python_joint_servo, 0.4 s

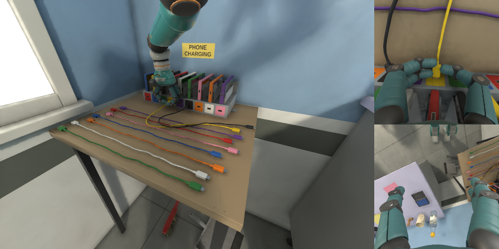R joints 117 52 -54 97 120 -115 -8, 359 -92 447, 0 0 -100, 0 100 0, 126, tips 0 -75 146, 12 74 147, -12 74 147. L joints 92 17 121 70 -82 -73 -142, 495 519 22, 8 0 -100, -34 94 -3, 8, tips 0 14 129, 12 -7 130, -12 -13 130. Torso joints 477. Base. Head 46 31. Camera 170 64 254, 60 62 -52, 72 -70 0
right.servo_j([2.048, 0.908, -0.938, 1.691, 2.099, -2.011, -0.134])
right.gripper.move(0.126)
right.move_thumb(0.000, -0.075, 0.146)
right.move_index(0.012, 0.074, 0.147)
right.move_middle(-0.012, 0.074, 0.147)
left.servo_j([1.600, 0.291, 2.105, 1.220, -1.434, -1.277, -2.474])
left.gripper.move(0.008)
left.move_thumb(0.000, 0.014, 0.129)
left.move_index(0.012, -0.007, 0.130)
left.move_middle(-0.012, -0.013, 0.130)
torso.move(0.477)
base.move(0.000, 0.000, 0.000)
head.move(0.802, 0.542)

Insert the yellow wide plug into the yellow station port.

right.servo_j([2.047, 0.903, -0.941, 1.684, 2.095, -2.012, -0.138])
left.servo_j([1.590, 0.303, 2.103, 1.183, -1.418, -1.259, -2.457])
left.gripper.move(0.000)
left.move_thumb(0.000, 0.002, 0.121)
left.move_index(0.012, 0.002, 0.124)
left.move_middle(-0.012, -0.003, 0.125)
head.move(0.799, 0.541)
